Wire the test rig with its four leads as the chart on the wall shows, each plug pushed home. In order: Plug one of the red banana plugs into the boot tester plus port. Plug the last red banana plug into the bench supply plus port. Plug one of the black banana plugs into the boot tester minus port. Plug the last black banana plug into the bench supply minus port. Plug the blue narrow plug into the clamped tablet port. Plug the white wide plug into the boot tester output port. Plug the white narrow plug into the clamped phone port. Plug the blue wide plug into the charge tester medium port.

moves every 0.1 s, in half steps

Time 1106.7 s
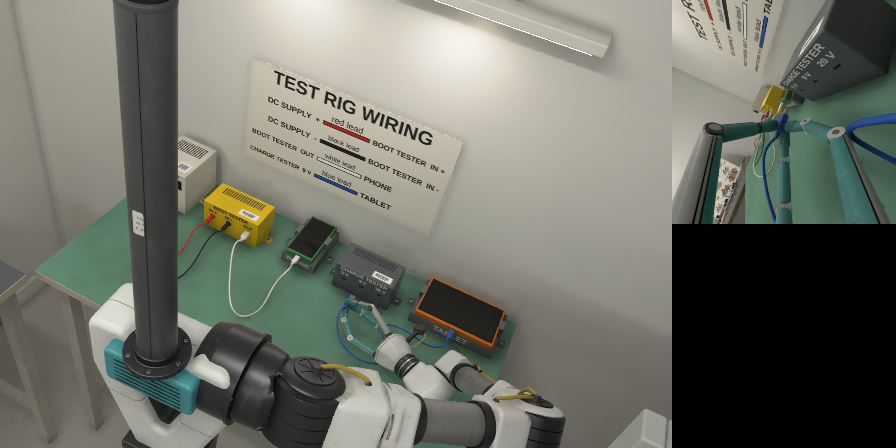C542 R556789496441510580502599489002t500486698i505501700m498502699e614713379

R516524539
R518526543
R518526544
R519522540500502500500
R515516537
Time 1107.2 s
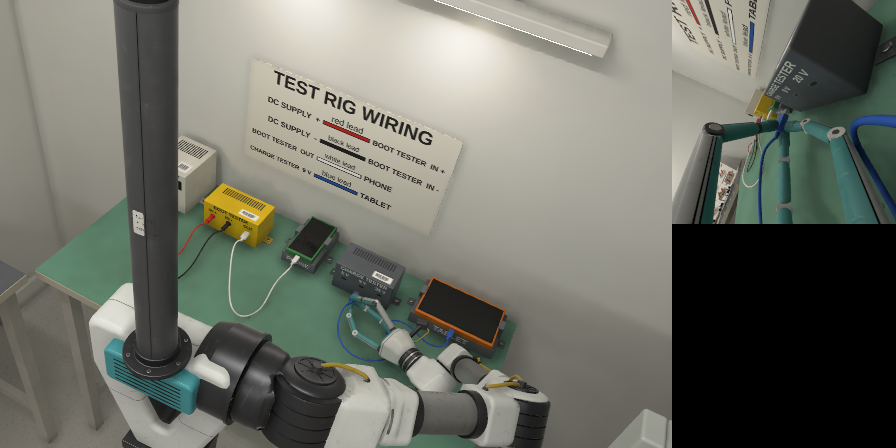C542 R560794504441510580502599489002t500486698i505501700m498502699e611717388

R512508530
R509502524
hold
hold
R501498502500500500500
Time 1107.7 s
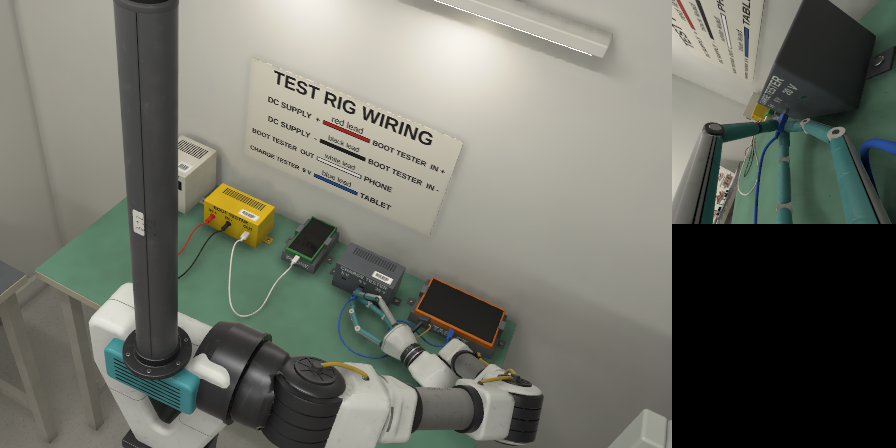C542 R562795508441510580502599489002t500486698i505501700m498502699e610718391

hold
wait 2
R497496499
R498496501
R499496503
R500496504
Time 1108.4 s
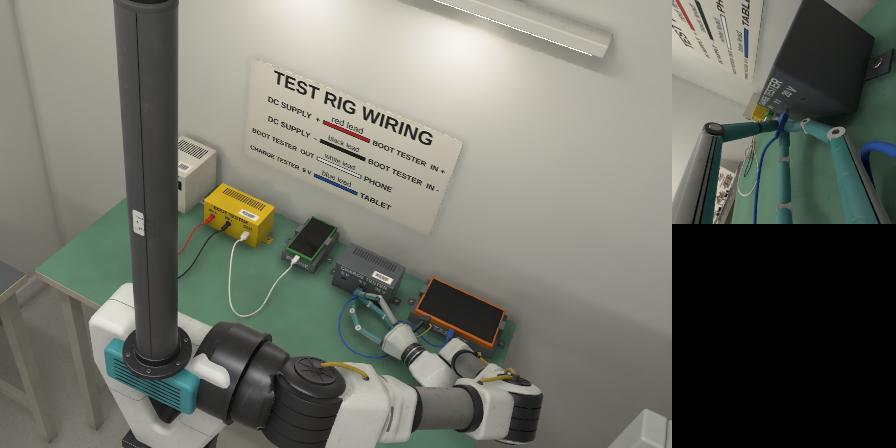C542 R562795508441510580502599489002t500486698i505501700m498502699e610718392

R501496506
R501496506
R502498508
R502498508
R502498508
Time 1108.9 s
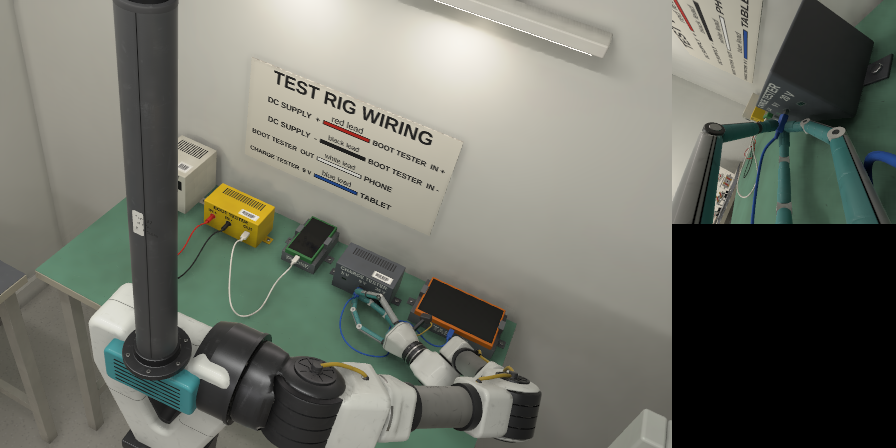C542 R563795509441510580502599489002t500486698i505501700m498502699e609718393

R502496510t500523491i465481479m532481481
Rt500526489i461479476m536479477
Rt500529487i458477472m540477474
hold
hold
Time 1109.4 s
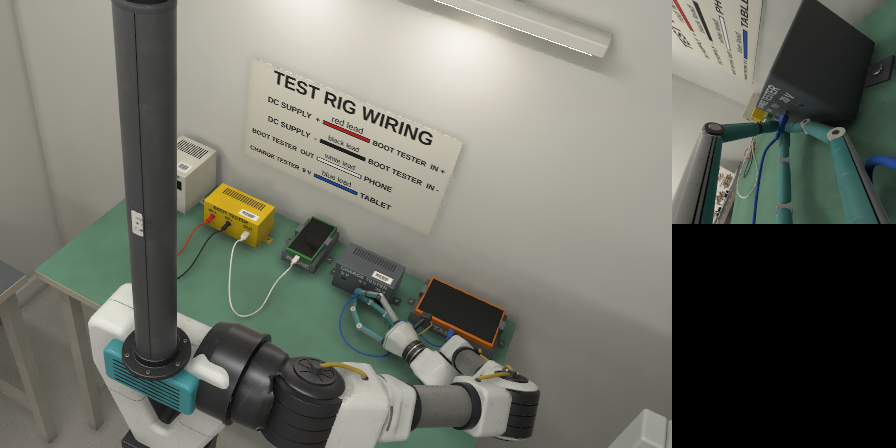C542 R563795510441510580502599489001t500487697i504502700m498502699e609719394

hold
R503496507
R505496511
R506496513
R508496516
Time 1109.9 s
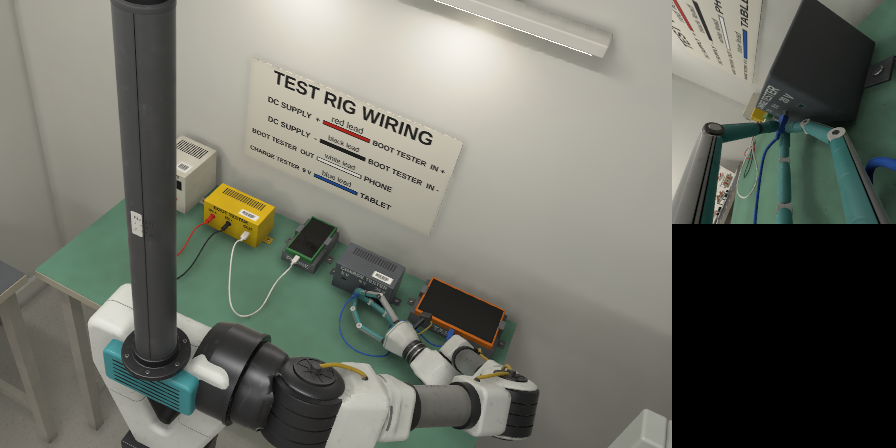C542 R563795510440510580502599489001t500487697i504502700m498502699e609719394

R510496517
R510494517
hold
R509494515
R509496515
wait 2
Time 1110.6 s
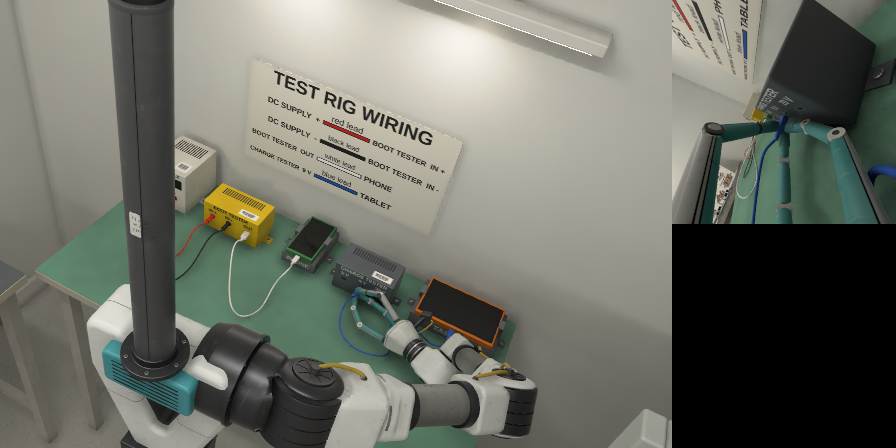C542 R563795511440510579502599489001t500487697i504502699m497502699e609719395

hold
R510494513496502497500
R511492510495502494500
hold
R509492509497504493500
R507496510498504496500
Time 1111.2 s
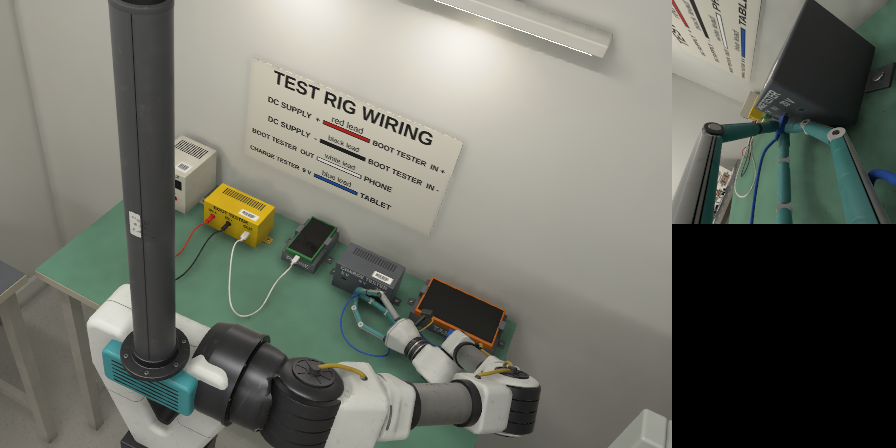C542 R563795511440513579505599487001t500487696i504502699m497502699e609717395

R507498510500502500500
R508498512503502505500
R508500512504502509500
R507502510505504511500
R509500509505504511500
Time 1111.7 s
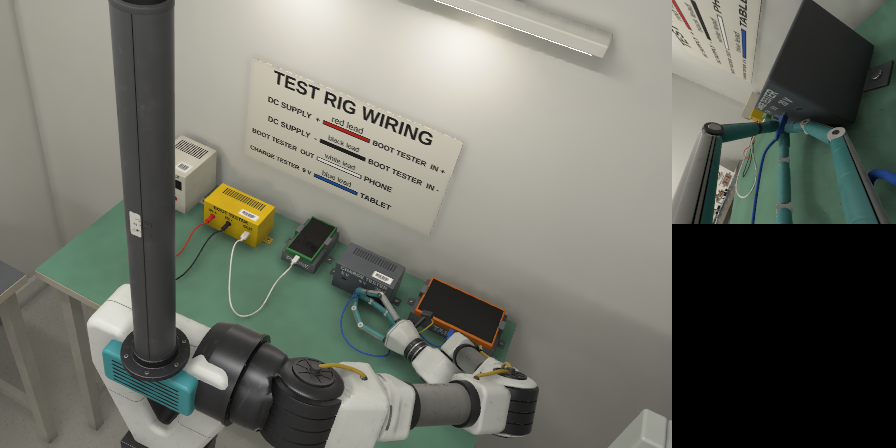C542 R563795511440510579502599488001t500487697i504502699m498502699e609719395

R509500509505502511500
hold
R511496510
R511494508500504500500
R511492508497504495500
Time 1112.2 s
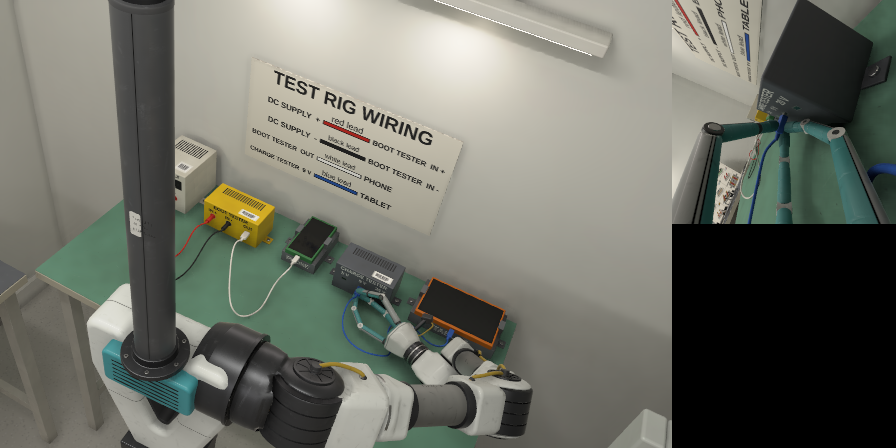C542 R563795511439506579498600491001t500486697i504501699m498502699e608721396

R509490509496504491500
R510490511493504490500
R508490512493502490500
R507494510497502495500
R507496510501502502500
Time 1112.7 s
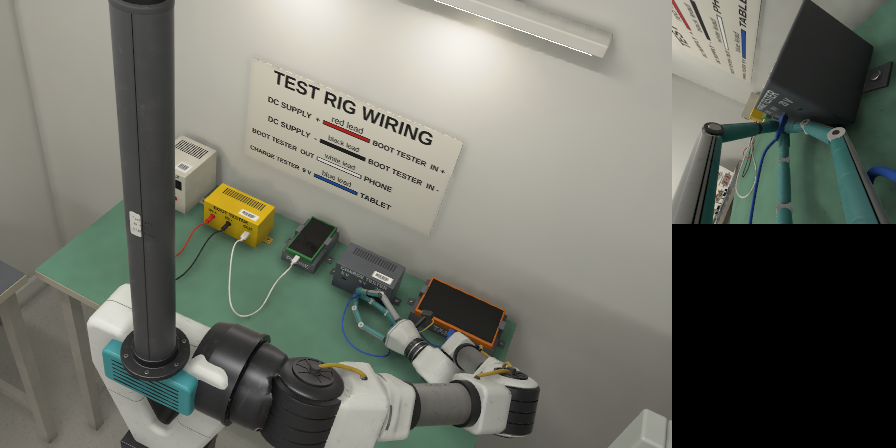C542 R564795511440512579503599487001t500487696i504502699m498502699e609717395

hold
hold
hold
hold
R507496510
R509496514
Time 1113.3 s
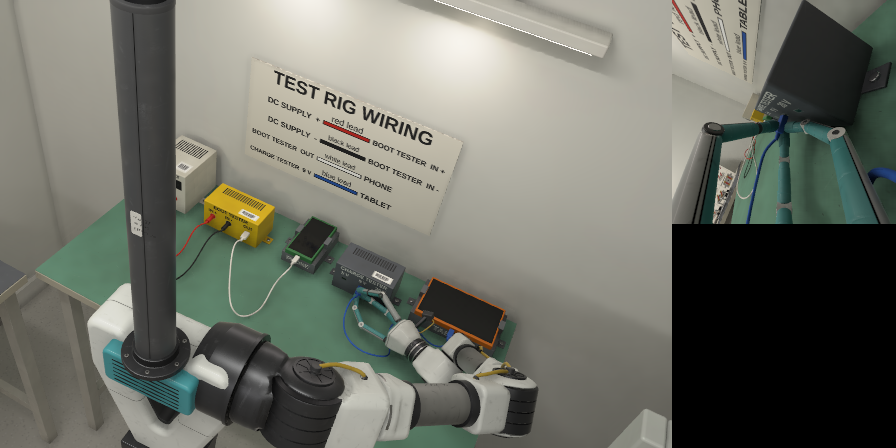C542 R564795511440510579502599488001t500487697i504502699m498502699e609718395

R508496516
R508496518
R508496516
hold
hold
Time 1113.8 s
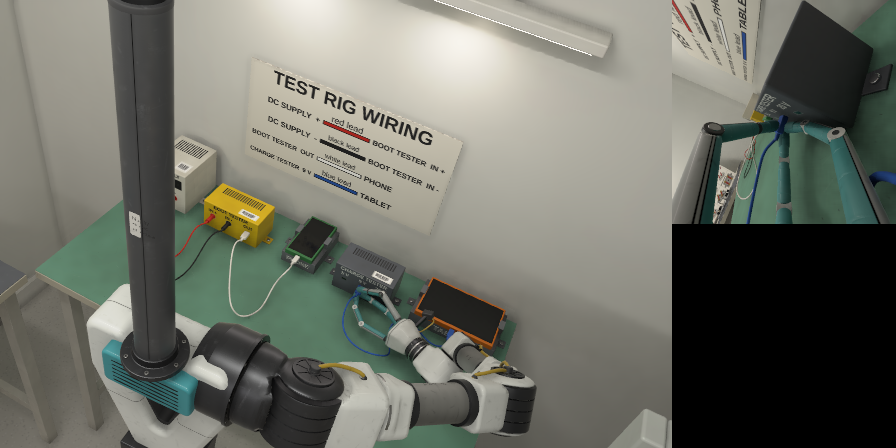C542 R564795511440510579502599488001t500486697i503502699m497502699e608719396

R507496510
R505496506
R503496501
R502496499
R502496499
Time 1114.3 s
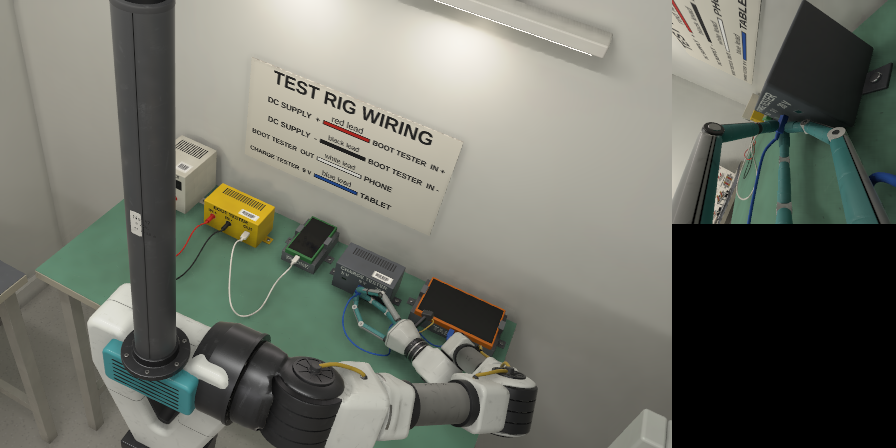C542 R564795511440510579502599488001t500487697i504502699m498502699e609719395

hold
hold
hold
Rt500488500i507505500m491505501
Rt500489500
Rt500489500
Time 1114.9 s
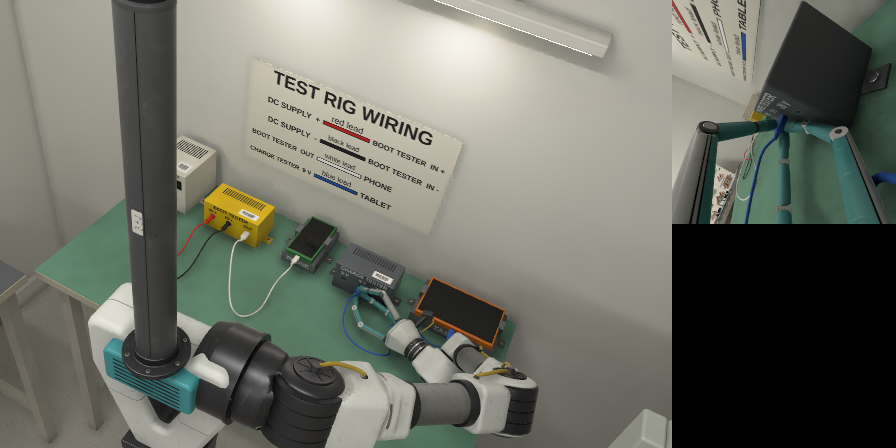C542 R564795511440510580501599488011t500479696i505504698m493504699e609718395

Rt500491501i510505502
Rt500498501i515506503
Rt500501501i517505503
Rt500503500i519504503
R503500501i521503503
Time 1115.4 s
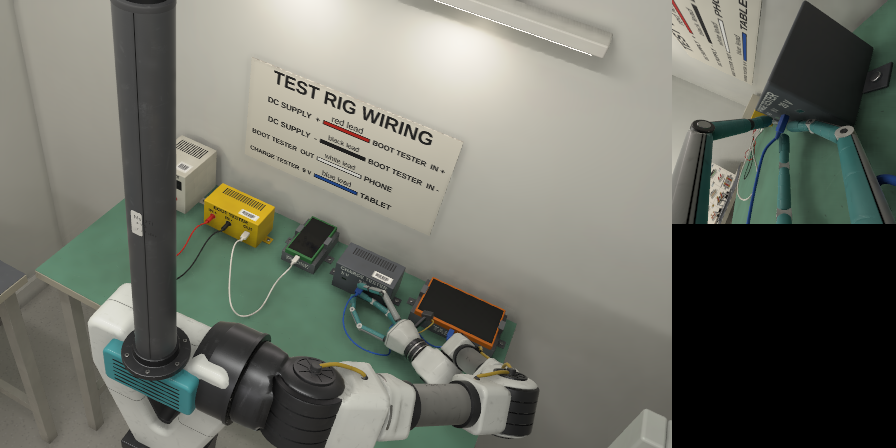C542 R564794511441510580501599488021t500474697i509507699m489507700e609718394

Rt500501500i521502504
Ri521502504
R506498504i520503504
Ri518504503
Ri516504502
Ri514504501
R508498503i512504500
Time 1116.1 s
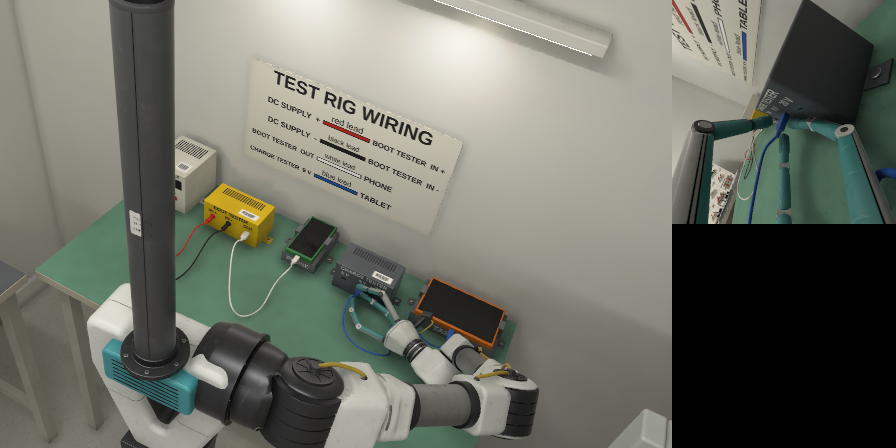C542 R563795511441510580501599488021t500475697i512506700m489507700e609718394

R516496492i511504500
R523492478
R524474462i512503502
R515450456i509500503
R495420456i501497503
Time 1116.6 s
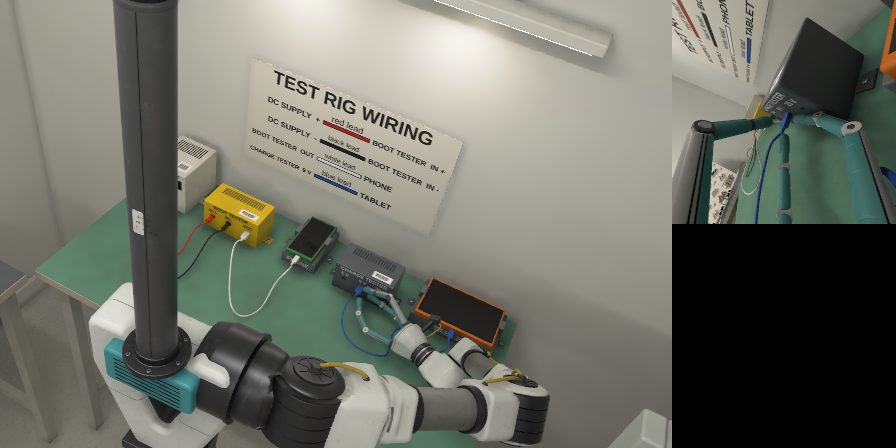C542 R567791506441510580501599488029t500475697i522509701m489507700e611715390

R471398461t500498500i492496500
R453384469t500496501i490498498
R443380476t500495502
R442388480
R448402482t500498501i499500499
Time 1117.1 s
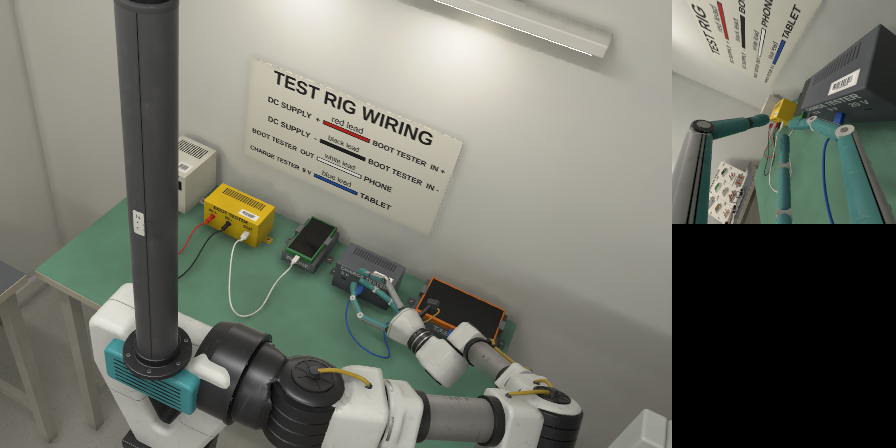C542 R559770500441511580502599488025t500470699i512507700m489507700e616703377

R458422486
R467440491t500499500
R478460495
hold
hold
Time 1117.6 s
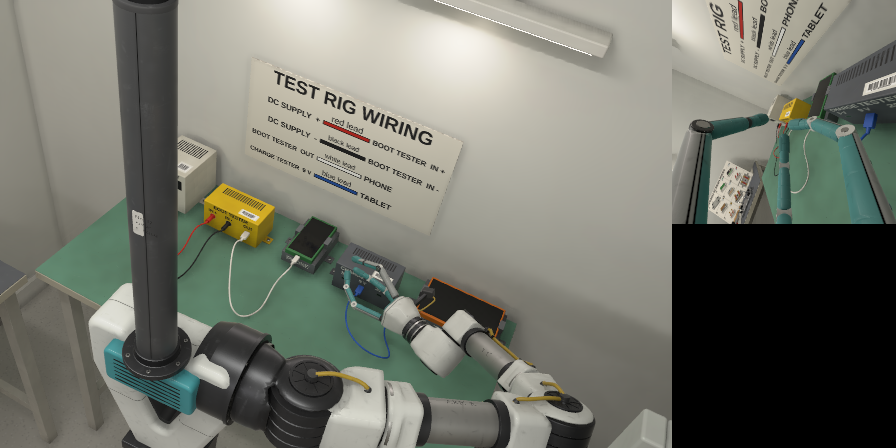C542 R554760499441510580501599488026t500469699i512507699m489507700e617698372

hold
hold
Rt500484500i511507500m489506500
Rt500483500i513508501m487507501
Rt500484500i514508501m487507501
Rt500493500i515508501m486508501
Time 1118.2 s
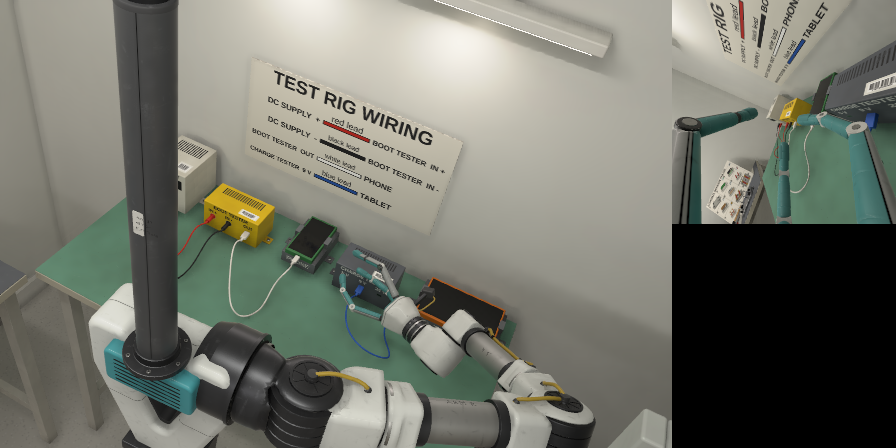C542 R554760499441510580501599488059t500451699i526515700m475514701e617698372

Ri514508500m486508500
Ri514508499m487507499
Ri511506499m488507499
hold
Ri503502500
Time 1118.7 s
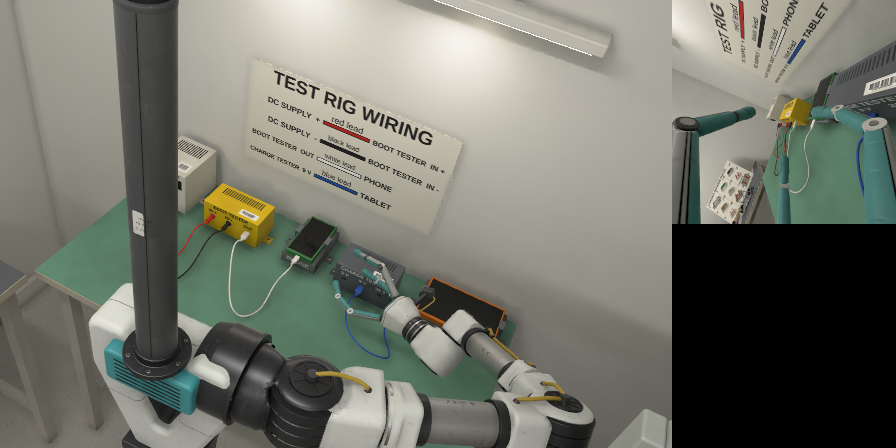C542 R554760499441510580501599488088t500449699i544525700m457525700e617698372

hold
hold
hold
hold
hold
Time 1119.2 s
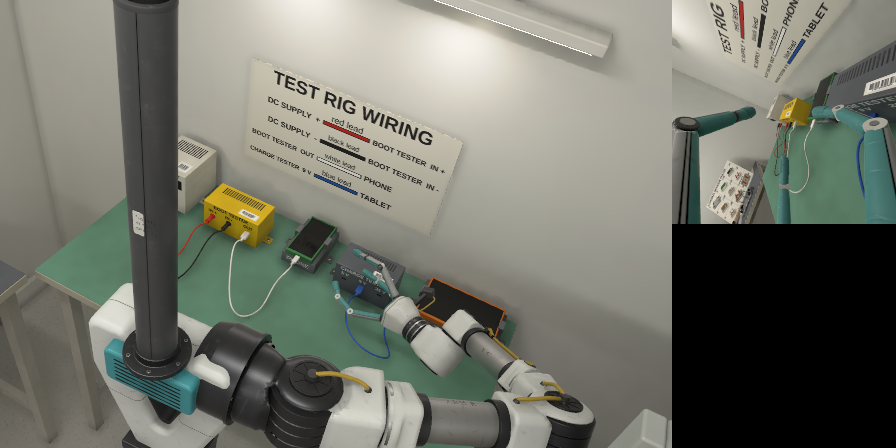C542 R554760499441510580501599488089t500449699i544526700m456525700e617698372

hold
hold
hold
hold
hold
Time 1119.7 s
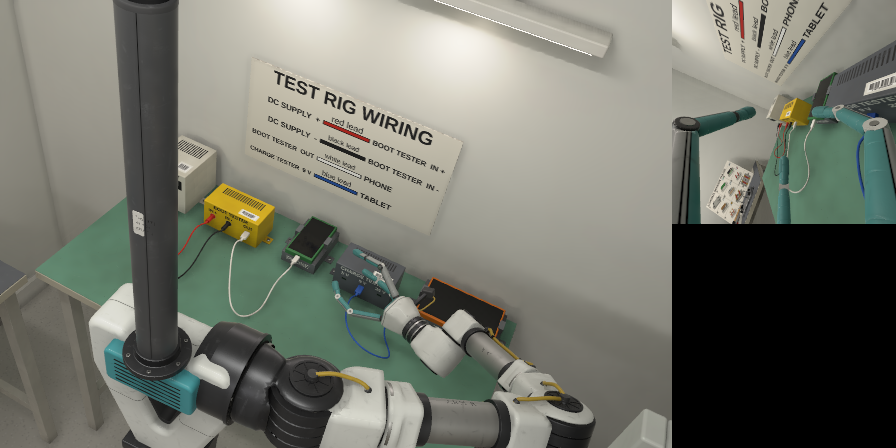C542 R554760499441510580501599488089t500449699i544526700m456525700e617698372

done
